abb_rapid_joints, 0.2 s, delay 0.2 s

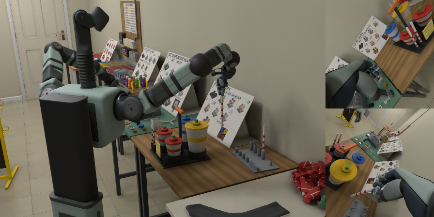R joints 170 55 10 86 43 -46 -92, 482 -430 346, 1 0 -100, 82 58 1, 2, tips 13 31 104, 20 45 105, 6 46 105, -8 35 51. L joints 138 31 28 105 12 -16 -62, 534 140 228, 2 1 -100, -64 77 -1, 54, tips 13 -6 104, 18 -72 106, 3 -73 105, -10 -73 102. Torso joints 751. Base. Camera -1095 -905 813, 85 42 -31, 43 -90 -5
T_ROB_R: MoveAbsJ [169.8,55.4,9.6,85.9,42.9,-45.6,-91.9], vmax, fine, tool0;
T_ROB_R: g_MoveTo 2.0;
T_ROB_R: Set_thumb [12.9,31.2,104.1];
T_ROB_R: Set_index [20.2,45.1,104.8];
T_ROB_R: Set_middle [5.5,46.5,104.8];
T_ROB_R: Set_ring [-8.3,34.6,51.3];
T_ROB_L: MoveAbsJ [138.5,30.9,28.2,104.9,11.6,-16.2,-62.0], vmax, fine, tool0;
T_ROB_L: g_MoveTo 53.9;
T_ROB_L: Set_thumb [13.1,-6.0,104.3];
T_ROB_L: Set_index [17.6,-72.3,105.6];
T_ROB_L: Set_middle [3.1,-72.7,105.4];
T_ROB_L: Set_ring [-10.5,-72.8,102.3];
Set_torso [751.5];
Set_base [0.0,0.0,0.0];

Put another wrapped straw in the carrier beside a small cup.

T_ROB_R: MoveAbsJ [170.3,63.6,32.6,98.5,64.6,-44.2,-99.9], vmax, fine, tool0;
T_ROB_R: g_MoveTo 0.0;
T_ROB_R: Set_thumb [13.0,33.9,103.4];
T_ROB_R: Set_index [19.6,44.1,104.6];
T_ROB_R: Set_middle [5.3,45.4,104.5];
T_ROB_R: Set_ring [-8.2,34.7,51.2];
T_ROB_L: Set_thumb [13.1,-5.9,104.3];
T_ROB_L: Set_index [17.7,-72.6,105.6];
T_ROB_L: Set_middle [3.1,-72.9,105.3];
T_ROB_L: Set_ring [-10.4,-72.2,102.3];
